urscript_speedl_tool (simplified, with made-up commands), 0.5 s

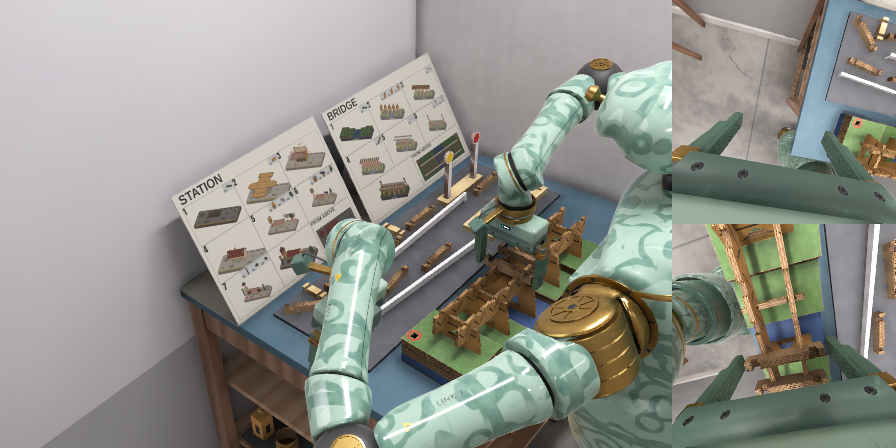R 270 906 1088, 0 100 0, -73 0 69, 110. L -32 833 833, -15 98 14, 66 0 75, 110. Base. Camera 1037, -3 59 81, 100 5 0

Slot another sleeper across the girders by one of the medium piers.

right: speedl(in_tool([-0.003, 0.007, -0.076, 0.00, 0.00, 0.00]), a=5)
right: rq_move(0)
left: speedl(in_tool([0.000, 0.000, 0.000, 0.00, 0.00, 0.00]), a=5)
left: rq_move(0)
set_base([0.000, 0.000, 0.000])
